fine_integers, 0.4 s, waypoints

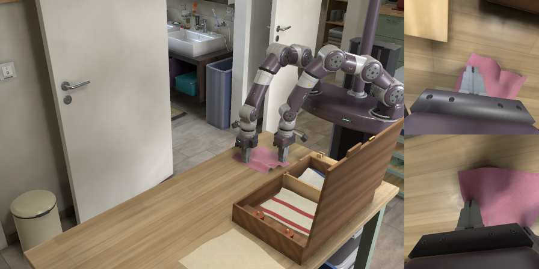R 527 -177 17, 1 0 -100, -100 0 -1, 4. L 402 -73 15, 1 0 -100, 100 0 1, 4. Base. Camera 1706 781 953, -61 -64 -47, -72 69 0
52699,-17734,1675,-22124,22140,-130,372,40229,-7284,1480,22202,22096,52,355,0,0,0

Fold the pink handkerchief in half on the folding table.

52641,-17739,1510,-22133,22149,-146,686,40221,-7288,1400,22193,22087,43,678,-1,-1,-2
